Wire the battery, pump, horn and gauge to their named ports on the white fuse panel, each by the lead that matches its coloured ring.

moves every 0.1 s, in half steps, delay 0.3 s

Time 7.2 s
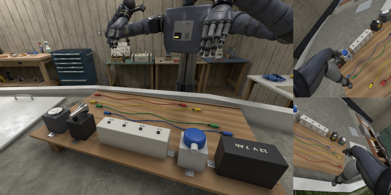C528 R464519444500600500448500414096t515488623i521606624m504606625r487607622l472604602e433508522 L551517373500600500551500586096t515512623i521394624m504394625r487393622l472396602e637504392

hold
B500500506
B500500521
R501500499 L503500500 B500500539
B500500549
R507498496 B500500549
L504500499 B500500539
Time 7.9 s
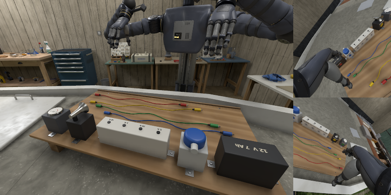C528 R468519438500600500454500411096t515488623i521606624m504606625r487607622l472604602e432508513 L559517373500600500546500589096t515512623i521394624m504394625r487393622l472396602e644504396

B500500522
hold
R491502505 L490498504
hold
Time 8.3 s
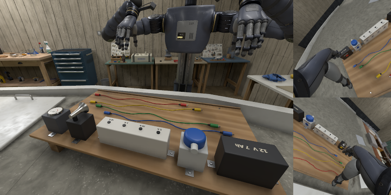C528 R480519425500600500464500407096t515488623i521606624m504606625r487607622l472604602e434508496 L578517372500600500535500594096t515512623i521394624m504394625r487393622l472396602e658504406

R500500500
hold
hold
hold
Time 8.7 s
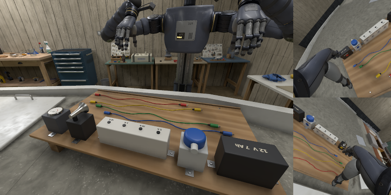C528 R478519426500600500464500407096t515488623i521606624m504606625r487607622l472604602e433508497 L576517372500600500535500594096t515512623i521394624m504394625r487393622l472396602e657504405

hold
hold
hold
R501506499 L501506499
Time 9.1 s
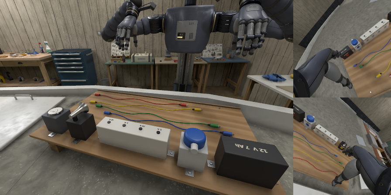C528 R478519426500600500464500407096t515488623i521606624m504606625r487607622l472604602e433508497 L577517372500600500535500594096t515512623i521394624m504394625r487393622l472396602e657504405

R503518500e500518500 L503520500e500518500
R501532501e500534497 L501532501e500534500
R499536501e500540497 L499536501e499538499
R497528500e500530500 L497526500e499530499
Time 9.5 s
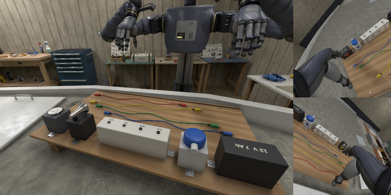C528 R478521426500600500464500407096t515488623i521606624m504606625r487607622l472604602e433509498 L577519372500600500535500594096t515512623i521394624m504394625r487393622l472396602e657506405

R499514499 L499514499
hold
hold
L501500501
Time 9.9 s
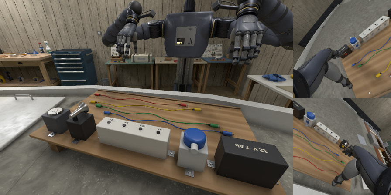C528 R478527426500600500464500407096t515488623i521606624m504606625r487607622l472604602e433515497 L576525372500600500535500594096t515512623i521394624m504394625r487393622l472396602e657512405

hold
hold
Li499500500m500505500r500501500
Li497500500m500529496r500518501l500505503
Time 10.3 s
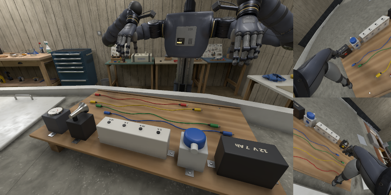C528 R478527426500600500464500407096t515488623i521606624m504606625r487607622l472604602e433516497 L576525372500600500535500594096t515512623i521394624m504394625r487393622l472396602e657512405

Li496500500m501553477r501547490l503533506
Li495500500m502552460r502562461l507560489
Lm502531456r502544450l507557460
Lm501511471r501518458l502529455
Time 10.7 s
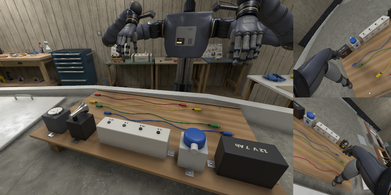C528 R478527426500600500464500407096t515488623i521606624m504606625r487607622l472604602e433516497 L576525372500600500535500594093t515512623i519394624m504413624r488405623l472399604e657512405

Ll501506472
Lr501500493
Ll501500498
Lr500500498l501500498
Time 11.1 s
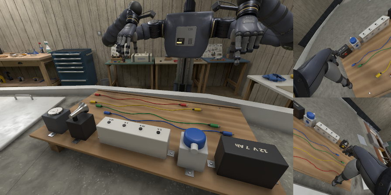C528 R478527426500600500464500407096t515488623i521606624m504606625r487607622l472604602e433516497 L576525372500600500535500594072t515512623i515395624m506457575r489460569l478461565e657512405

Ri499500500m500490500r500497501 Lr500500499
Ri497500500m500466493r500476499l501488505 Ll500500498
Ri495500500m501445471r501442481l505457504
Ri495500500m502451457r502440455l507437480
Rm502474462r502463451l505450456 Ll500499499
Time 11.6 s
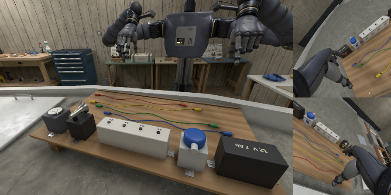C528 R478527426500600500464500407096t515488623i521606624m504600625r487605622l472604602e433516497 L576525372500600500535500594071t515512623i515395624m506457574r490460566l479462562e657512405

Rm501492480r501489468l503478458
Rm501497492r501499489
Rm500499494l500502493
Rm500500496r501500498l500501496
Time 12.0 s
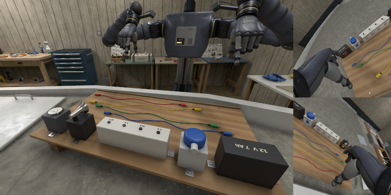C528 R478527426500600500464500407072t515488623i515605624m506544580r489540573l478537568e433516497 L576525372500600500535500594071t515512623i515395624m506457574r490460566l478461560e657512405

Rr500501495l500501497
hold
R506502498499500496500
R514506495501502489500e499496501
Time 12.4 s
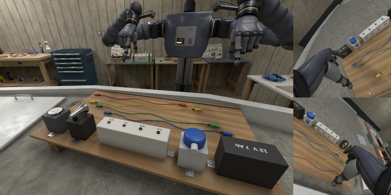C528 R478527426500600500464500407072t515488623i515605624m506543575r490539570l479539561e433516497 L576525372500600500535500594071t515512623i515395624m506457574r490460566l478461560e657512405

R523512490501504480500e500494500
R534518484502506472500e499494501
R545522481502510463500e497494503
R552522480504516453500e499492501
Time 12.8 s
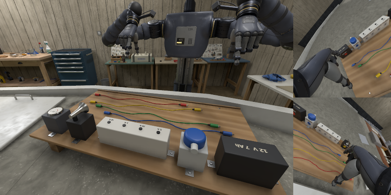C528 R481528425506600500463502407072t515488623i515605624m506543574r490540566l479539560e433515497 L576525372500600500535500594071t515512623i515395624m506457574r490460566l478461560e657512405

R556522479508520445500e497490505
R559522477512526438500e499488501
R560518474516534430500e497488505
R556512469520542423500e498486504
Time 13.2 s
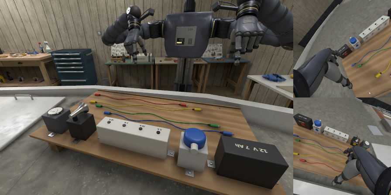C528 R494533420542591501457521412072t515488623i515605624m506543574r490540566l479539560e433513498 L576525372500600500535500594071t515512623i515395624m506457574r490460566l478461560e657512405

R545506466528550419500e498488504
R531504459532558415500e497488508
R514502450536566412500e497484508
R491500441539572412500e497484508
